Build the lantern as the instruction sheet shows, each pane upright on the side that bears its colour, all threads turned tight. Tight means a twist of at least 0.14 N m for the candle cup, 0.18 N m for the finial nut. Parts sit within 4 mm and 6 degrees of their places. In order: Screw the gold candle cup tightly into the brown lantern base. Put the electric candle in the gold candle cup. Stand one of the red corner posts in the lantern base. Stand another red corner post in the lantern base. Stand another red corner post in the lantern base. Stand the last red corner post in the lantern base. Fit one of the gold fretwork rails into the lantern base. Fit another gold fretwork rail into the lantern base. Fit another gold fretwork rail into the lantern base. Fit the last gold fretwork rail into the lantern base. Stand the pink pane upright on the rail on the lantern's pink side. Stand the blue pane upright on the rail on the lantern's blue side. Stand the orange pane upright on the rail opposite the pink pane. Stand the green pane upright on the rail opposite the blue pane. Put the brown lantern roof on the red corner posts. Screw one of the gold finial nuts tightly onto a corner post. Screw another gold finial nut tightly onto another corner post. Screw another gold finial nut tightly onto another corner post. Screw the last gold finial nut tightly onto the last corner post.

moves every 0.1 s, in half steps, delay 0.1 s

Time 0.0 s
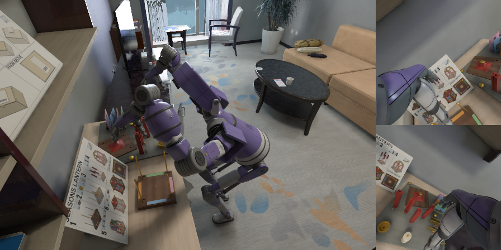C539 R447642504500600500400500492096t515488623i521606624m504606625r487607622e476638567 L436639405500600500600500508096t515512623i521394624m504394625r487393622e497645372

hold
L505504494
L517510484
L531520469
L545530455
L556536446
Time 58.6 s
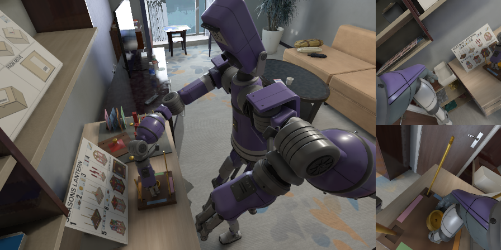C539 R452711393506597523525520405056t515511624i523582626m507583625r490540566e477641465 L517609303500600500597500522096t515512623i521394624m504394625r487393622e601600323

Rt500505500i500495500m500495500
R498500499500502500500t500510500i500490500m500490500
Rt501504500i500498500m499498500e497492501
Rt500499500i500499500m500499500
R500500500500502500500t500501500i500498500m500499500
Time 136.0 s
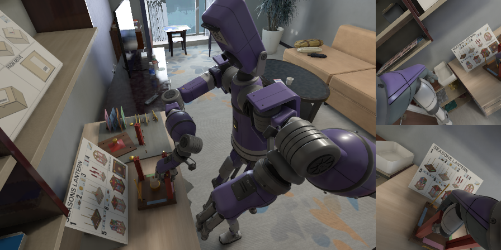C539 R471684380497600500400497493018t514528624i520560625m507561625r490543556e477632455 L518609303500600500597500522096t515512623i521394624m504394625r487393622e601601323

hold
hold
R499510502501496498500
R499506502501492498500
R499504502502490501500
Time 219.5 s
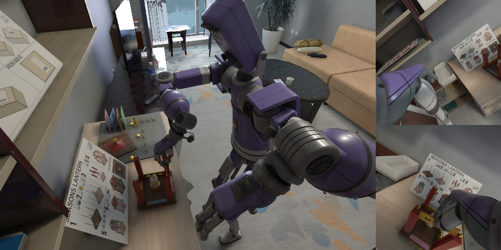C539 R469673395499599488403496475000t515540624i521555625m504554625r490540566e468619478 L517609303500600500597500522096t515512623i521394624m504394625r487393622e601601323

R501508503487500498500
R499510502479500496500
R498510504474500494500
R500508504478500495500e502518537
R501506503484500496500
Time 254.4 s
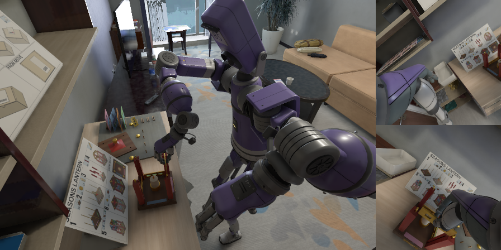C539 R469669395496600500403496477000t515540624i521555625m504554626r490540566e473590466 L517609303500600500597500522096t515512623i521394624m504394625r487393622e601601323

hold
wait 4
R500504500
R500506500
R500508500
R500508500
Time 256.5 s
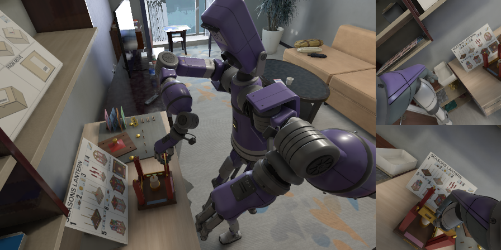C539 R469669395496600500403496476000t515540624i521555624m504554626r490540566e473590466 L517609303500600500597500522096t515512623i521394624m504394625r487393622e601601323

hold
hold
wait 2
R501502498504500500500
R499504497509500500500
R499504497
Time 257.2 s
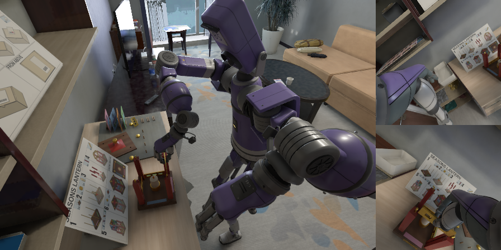C539 R469669395496600502403497476000t515540624i521555624m504554626r490540566e474590465 L517609303500600500597500522096t515512623i521394624m504394625r487393622e601601323

R501504498504500500500
R500502500
hold
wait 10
R500502500
R500506500
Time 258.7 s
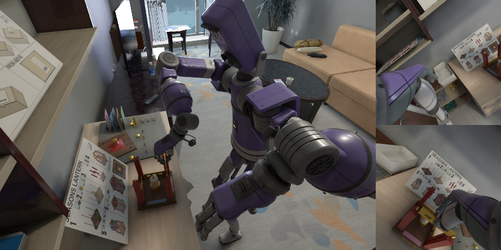C539 R469669395496600505403497476000t515540624i521555624m504554626r490540566e474590464 L517609303500600500597500522096t515512623i521394624m504394625r487393622e601601323

R500508500
R500508500
hold
R500506500
R500506500
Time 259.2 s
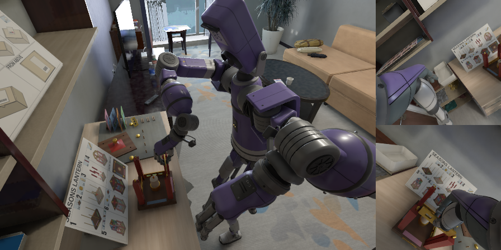C539 R469671395496600505403497476000t515540624i521555624m504554625r490540566e474591464 L517609303500600500597500522096t515512623i521394624m504394625r487393622e601601323

hold
hold
hold
hold
R502498501
R502492501
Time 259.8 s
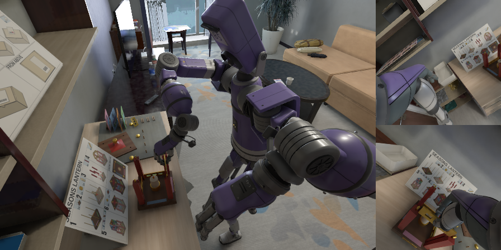C539 R469671395496600505403497476000t515540624i521555624m504554625r490540566e474591464 L517609303500600500597500522096t515512623i521394624m504394625r487393622e601601323

R500488500
R500488500
R500492500
hold
hold
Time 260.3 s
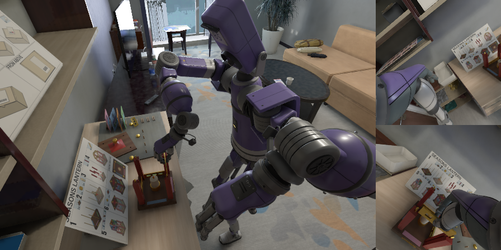C539 R469668395496600505403497476000t515540624i521555624m504554625r490540566e474590464 L517609303500600500597500522096t515512623i521394624m504394625r487393622e601601323

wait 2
R498502499e503496499
R498506499e503494499
R500506500e501500498
R500508500
hold
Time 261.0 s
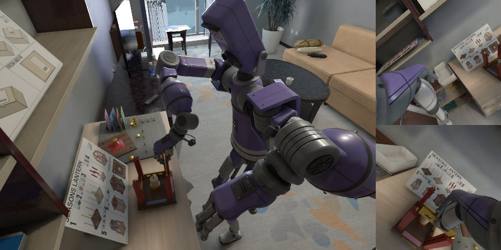C539 R469670395496600505403497476000t515540624i521555624m504554625r490540566e474590464 L517609303500600500597500522096t515512623i521394624m504394625r487393622e601601323

hold
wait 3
R502500501
hold
hold
hold
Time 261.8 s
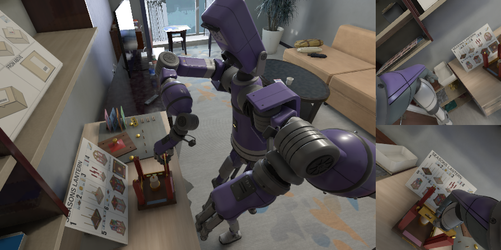C539 R469670395496600505403497476000t515540624i521555624m504554625r490540566e474590464 L517609303500600500597500522096t515512623i521394624m504394625r487393622e601600323

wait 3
R500502500
R500506500
R500508500
R500508500
R500506500
R500504500
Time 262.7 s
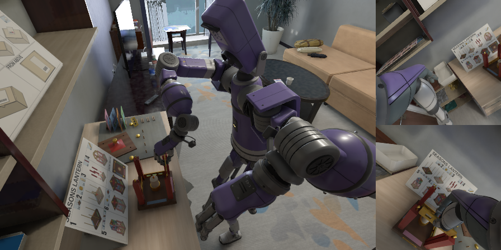C539 R469671395496600505403497476000t515540624i521555624m504554625r490540566e474591463 L517609303500600500597500522096t515512623i521394624m504394625r487393622e601600323

hold
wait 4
R500494500
R500488500
R500486500
R500488500
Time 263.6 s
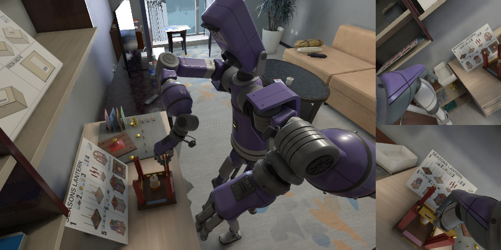C539 R469670395496600505403497476000t515540624i521555624m504554625r490540566e474590464 L517609303500600500597500522096t515512623i521394624m504394625r487393622e601600323

R500492500
hold
hold
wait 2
R499502502497498501500
R499504502
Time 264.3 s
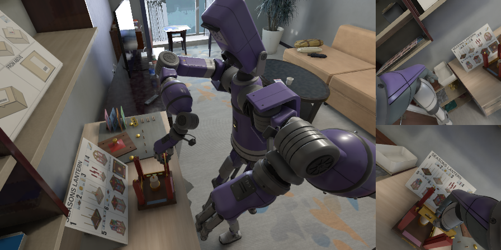C539 R469669395496600505403497476000t515540624i521555624m504554625r490540566e474590464 L517609303500600500597500522096t515512623i521394624m504394625r487393622e601600323

R499506502499500502500
R500504500
hold
R500502500
hold
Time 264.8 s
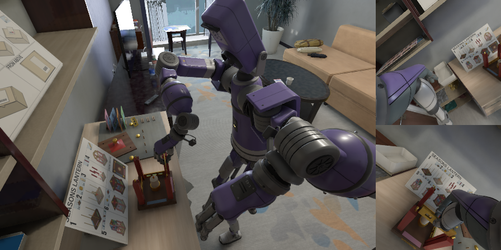C539 R469670395495600504403496476000t515540624i521555624m504554625r490540566e474590464 L517609303500600500597500522096t515512623i521394624m504394625r487393622e601600323

hold
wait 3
R501500498
hold
R502502501
R502504501
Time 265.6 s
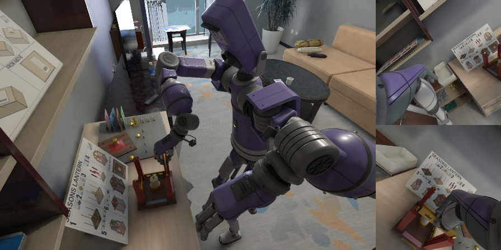C539 R469670395495600504403496475000t515540624i521555624m504554625r490540566e474591464 L517609303500600500597500522096t515512623i521394624m504394625r487393622e601600323

R500504500
hold
R500502500
R500504500
R500506500
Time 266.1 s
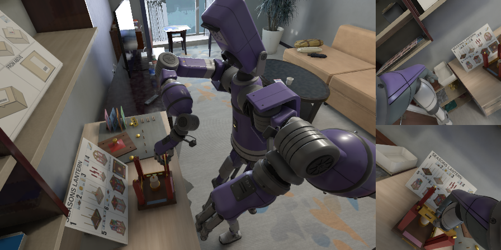C539 R469671395495600504403496476000t515540624i521555624m504554625r490540566e474591464 L517609303500600500597500522096t515512623i521394624m504394625r487393622e601600323

R500504500
hold
hold
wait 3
R500516500
R500532500e498514490
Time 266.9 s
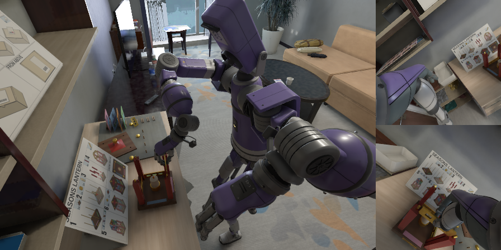C539 R469673395495600504403496476000t515540624i521555624m504554625r490540566e474592463 L517609303500600500597500522096t515512623i521394624m504394625r487393622e601600323

R500548500499500502500e496532489
R500556500498500504500e491556496
R502560501498500504500e489570499
R502566501498500504500e490582502
R502564501497500505500e495588506
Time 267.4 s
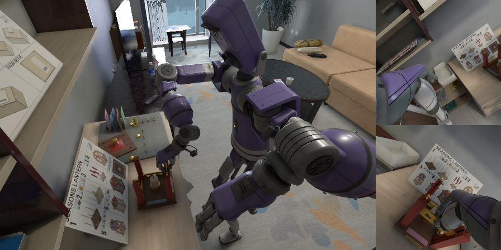C539 R469687395493600503403494476000t515540624i521555625m504554626r490540566e472607462 L517609303500600500597500522096t515512623i521394624m504394625r487393622e601601323

R502564501499500506500e499582506
R502564501e504578506
R501562498498500504500e507570504
R500558500e508564506
R502552501e510558507
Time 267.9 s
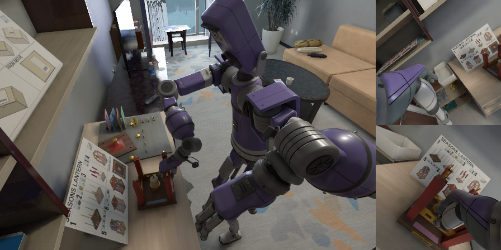C539 R469705395489599502403490476000t515540624i521555625m504554626r490540566e473627464 L517609303500600500597500522096t515512623i521394624m504394625r487393622e601601323

R502538501e508540506
R500524500e506522501
hold
R500502500
hold
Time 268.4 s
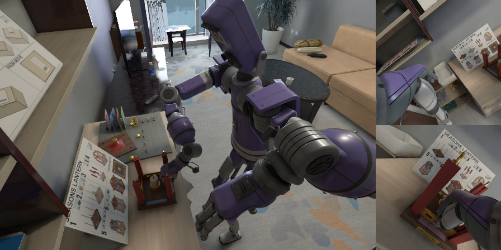C539 R469710395489599502404490476002t515539625i521556626m504555626r490540566e474633464 L517609303500600500597500522096t515512623i521394624m504394625r487393622e601601323

hold
Rt500501500i500498500m499500500
Rt499500500i500500501m500499500
Rt500499500i500501500m500501500
Rt500499500i500502500m500502500
R500500500t500498500i500502499m500503500
R500496500t500497500i500503500m500503500
R500484500t500494500i501505500m501505500
R500472500i502503501
R500466500m502502500
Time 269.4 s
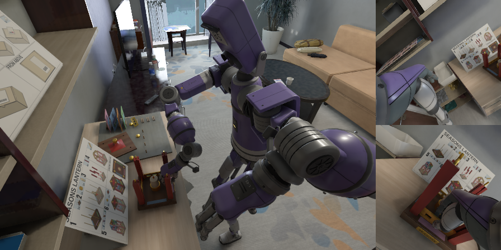C539 R469708395489599502404490476011t515534625i522560625m505560626r490540566e473631465 L517609303500600500597500522096t515512623i521394624m504394625r487393622e601601323

R500470500
R500482500
hold
hold
R500482500i501500500
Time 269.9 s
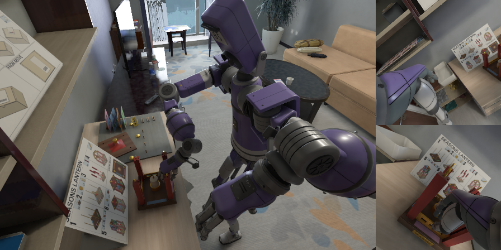C539 R469703395489599502403490476014t515532625i523561626m506561626r490540566e473629465 L517609303500600500597500522096t515512623i521394624m504394625r487393622e601601323

R500462500e495472502
R500434500e491456504
R500410500e489446508
R499394502e489438513
R496390507502498501500e491434518
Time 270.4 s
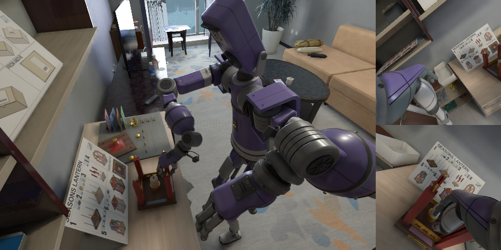C539 R469687395489599502404490476014t515532625i524561626m506561626r490540566e470618467 L517609303500600500597500522096t515512623i521394624m504394625r487393622e601601323

R490394520501498503500e491436531
R483400538500498504500e490438551
R474418561496498507500e491448576
R467438580496496509500e494460597
R459462596496494512500e500474616
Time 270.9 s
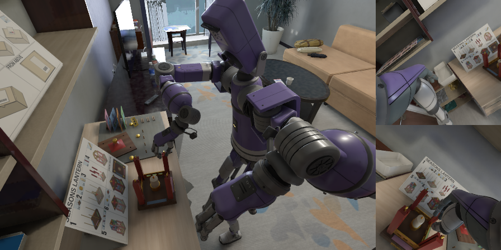C539 R465662405485599500405485474014t515532625i524561626m506561626r490540566e468603483 L517609302500600500597500522096t515512623i521394624m504394625r487393622e601601323

R457482604496494512500e509488625
R456492605496496512500e519498631
R457498604496496512500e531506630
R454502605496494513500e544510634
R456504605496494513500e557514632
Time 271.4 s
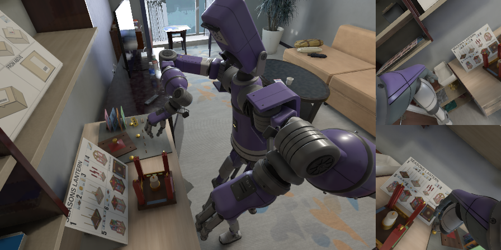C539 R453657431474596495408474470014t515532625i524561626m506561626r490540566e474603518 L517609303500600500597500522096t515512623i521394624m504394625r487393622e601600323

R456502605494494513500e572518628
R456500605494494513500
R456500605495496511500
R455502607495496511500
R454502605494494513500
